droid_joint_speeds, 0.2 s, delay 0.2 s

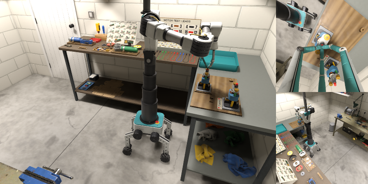R joints 82 36 -86 124 84 -93 96, 464 -53 1045, 0 0 -100, 99 -14 0, 1, tips 0 -6 200, 6 4 199, -6 4 199. Torso joints 479. Base. Camera 248 -1418 1658, -21 81 -54, 97 23 -2

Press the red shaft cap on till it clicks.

[0.29, 0.07, 0.18, 0.15, 0.42, -0.13, 0.12, 0.61, 0.000, 0.000, 0.000, 0.000, 0.000, 0.000, 0.000, 0.000, 0.000, -0.004, 0.000, 0.000, 0.00]
